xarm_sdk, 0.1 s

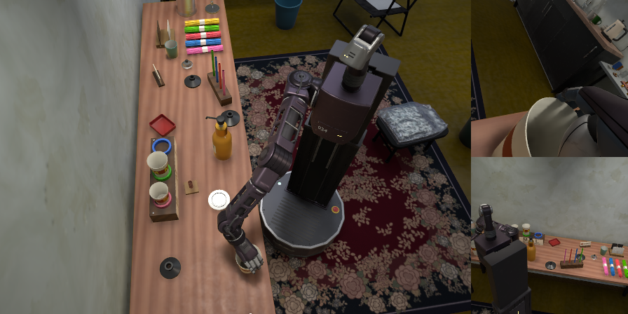R 590 -81 926, 0 0 -100, 29 96 0, 81, tips -3 -13 100, 22 92 101, 2 91 103, -13 88 100, -24 98 78. Base. Camera 907 43 2160, -46 -26 -85, -48 88 -1
arm.set_servo_cartesian([589.6, -81.3, 926.2, 180.0, -0.1, 163.1])
arm.set_gripper_position(850)
arm.move_thumb(-2.9, -12.7, 99.6)
arm.move_index(22.1, 92.4, 100.5)
arm.move_middle(2.4, 91.2, 102.7)
arm.move_ring(-13.3, 88.3, 99.9)
arm.move_little(-24.3, 98.0, 77.9)
base.move(0.0, 0.0, 0.0)

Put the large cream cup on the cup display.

arm.set_servo_cartesian([589.8, -81.3, 929.5, 180.0, -0.1, 163.0])
arm.set_gripper_position(811)
arm.move_thumb(-2.5, 2.4, 104.0)
arm.move_index(22.5, 87.8, 102.6)
arm.move_middle(2.1, 86.9, 103.3)
arm.move_ring(-13.3, 81.4, 101.5)
arm.move_little(-24.1, 97.9, 77.9)
